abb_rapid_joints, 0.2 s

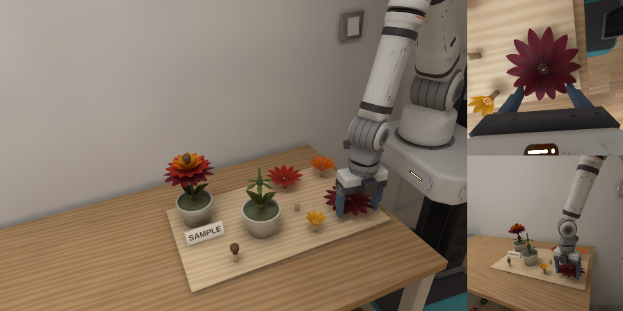R joints -27 26 134 0 20 -59, 392 170 845, 0 0 -100, -100 6 0, 87. Torso joints 489. Camera 833 745 1449, -19 -83 -53, -96 27 -8
MoveAbsJ [-27.1,25.9,133.8,-0.1,20.4,-59.3], vmax, fine, tool0;
g_MoveTo 86.8;
Set_torso [488.5];

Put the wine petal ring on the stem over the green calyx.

g_MoveTo 77.5;
